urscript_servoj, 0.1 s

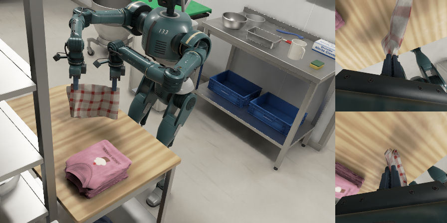R joints 96 14 -94 70 96 -88 -86, 539 -43 1016, 1 0 -100, -60 -80 -1, 3. L joints 88 27 -83 108 91 -96 45, 397 57 1017, -1 0 -100, -60 -80 1, 3. Torso joints 425. Base. Camera 1255 1126 1892, -62 -52 -58, -71 69 14
servoj([1.6672, 0.2388, -1.6462, 1.2294, 1.6690, -1.5444, -1.5082]) # right
rq_move(247) # right
servoj([1.5379, 0.4640, -1.4540, 1.8881, 1.5876, -1.6745, 0.7797]) # left
rq_move(248) # left
set_torso([0.425])
set_base([0.000, 0.000, 0.0000])

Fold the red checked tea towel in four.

servoj([1.6825, 0.2392, -1.6650, 1.2198, 1.6947, -1.5327, -1.3896]) # right
rq_move(255) # right
servoj([1.5387, 0.5032, -1.4506, 1.8633, 1.5815, -1.6800, 0.5843]) # left
rq_move(253) # left
set_torso([0.423])
